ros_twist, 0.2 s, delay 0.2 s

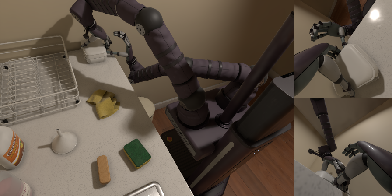R 572 390 993, 34 84 43, -3 -44 90, 106, tips 15 -19 139, 21 102 141, 5 102 141, -12 103 136, -28 106 121. L 611 477 961, 35 24 -91, 4 96 27, 114, tips 10 28 135, 20 -104 141, 5 -103 141, -12 -103 136, -28 -104 121. Camera -298 639 1570, 56 -34 -75, -43 -90 9

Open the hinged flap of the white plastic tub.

right_twist: {linear: {x: 0.006, y: 0.008, z: 0.036}, angular: {x: 0.00, y: 0.00, z: 0.00}}
right_gripper: {position: 0.105}
right_thumb: {thumb_x: -0.002, thumb_y: 0.006, thumb_z: 0.000}
right_index: {index_x: 0.000, index_y: 0.000, index_z: 0.000}
right_middle: {middle_x: 0.000, middle_y: 0.000, middle_z: 0.000}
right_ring: {ring_x: 0.000, ring_y: 0.000, ring_z: 0.000}
right_little: {little_x: 0.000, little_y: 0.000, little_z: 0.000}
left_twist: {linear: {x: -0.003, y: -0.005, z: -0.013}, angular: {x: 0.00, y: 0.00, z: 0.00}}
left_gripper: {position: 0.102}
left_thumb: {thumb_x: 0.000, thumb_y: 0.000, thumb_z: 0.000}
left_index: {index_x: -0.004, index_y: -0.013, index_z: 0.001}
left_middle: {middle_x: -0.002, middle_y: -0.007, middle_z: 0.004}
left_ring: {ring_x: 0.000, ring_y: 0.000, ring_z: 0.000}
left_little: {little_x: 0.000, little_y: 0.000, little_z: 0.000}
